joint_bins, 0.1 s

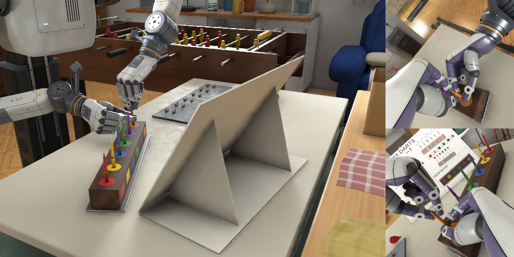R joints -13 21 -47 124 -56 -45 143, 416 -5 73, 61 74 -27, 77 -64 -1, 0, tips 15 36 124, 16 53 125, 7 45 63, -10 43 56, -22 42 51. L joints 121 12 -147 112 12 13 82, 421 -2 110, 1 1 -100, 9 100 1, 0, tips 14 -41 123, 16 -55 125, 7 -43 67, -10 -41 59, -22 -40 54. Torso joints 657. Base. Camera 1148 -628 448, -58 71 -40, 77 63 0

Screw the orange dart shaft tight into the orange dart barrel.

128 128 128 128 128 128 128 2 128 128 128 128 128 128 128 128 128 128 128 128 128 128 128 128 128 128 128 128 128 128 16 129 130 128 128 127 128 128 128 128 128 128 128 128 128 128 128 128 128 128
